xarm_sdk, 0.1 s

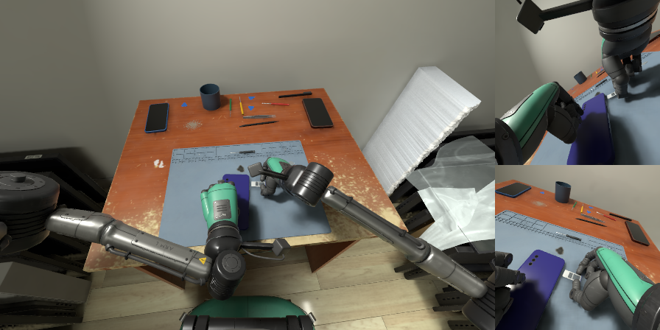R 454 -39 763, 2 35 -94, 100 -5 0, 4, tips 17 32 107, 18 59 108, 6 44 67, -10 41 60, -21 40 54. L 406 51 793, 59 9 -81, -80 -12 -59, 0, tips 21 -44 80, 17 -48 125, 6 -44 74, -10 -40 67, -22 -39 60. Base. Head 0 44. Camera 148 0 1259, 60 0 -80, 0 -100 0
right.set_servo_cartesian([454.2, -39.4, 763.5, 180.0, -20.6, 87.1])
right.set_gripper_position(37)
right.move_thumb(17.1, 32.3, 106.7)
right.move_index(18.1, 58.8, 108.4)
right.move_middle(6.3, 44.3, 67.0)
right.move_ring(-10.1, 41.5, 59.9)
right.move_little(-21.2, 40.5, 54.1)
left.set_servo_cartesian([405.9, 51.0, 793.4, -143.7, 0.1, -81.1])
left.set_gripper_position(0)
left.move_thumb(21.1, -43.9, 80.3)
left.move_index(17.5, -48.3, 124.7)
left.move_middle(6.2, -43.6, 74.1)
left.move_ring(-10.2, -40.3, 66.5)
left.move_little(-22.5, -38.8, 59.7)
base.move(0.0, 0.0, 0.0)
head.move(0.1, 43.9)

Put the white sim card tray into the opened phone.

right.set_servo_cartesian([454.4, -36.1, 763.1, 179.1, -20.2, 87.4])
right.set_gripper_position(23)
right.move_thumb(18.1, 32.3, 105.7)
right.move_index(18.5, 55.7, 107.1)
right.move_middle(6.3, 44.3, 67.2)
right.move_ring(-10.1, 41.5, 60.9)
right.move_little(-20.9, 40.5, 54.7)
left.set_servo_cartesian([405.9, 51.1, 793.4, -143.7, 0.1, -81.2])
left.move_thumb(21.2, -44.0, 80.8)
left.move_index(17.5, -48.2, 124.9)
left.move_middle(6.5, -43.4, 74.8)
left.move_ring(-9.8, -40.0, 66.8)
left.move_little(-22.2, -38.7, 60.3)
base.move(0.1, 0.0, 0.0)
head.move(0.2, 43.9)
